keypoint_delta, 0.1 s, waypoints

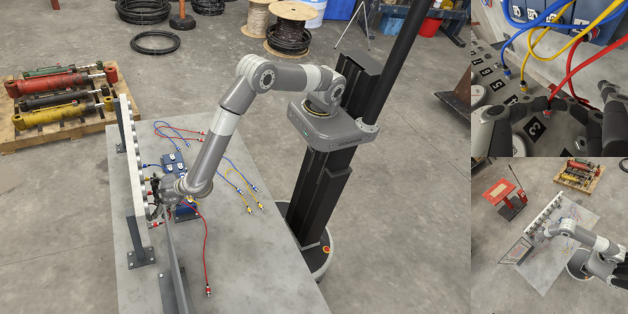R -241 991 810, -65 66 37, 24 64 -73, 0, tips 0 -13 157, 30 98 175, 0 10 159, -30 95 176. Base. Camera 1989, 5 69 72, 100 -8 0

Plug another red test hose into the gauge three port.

R504499499493487512502511486t500492501i500527481m500511501r500528484 B500500500
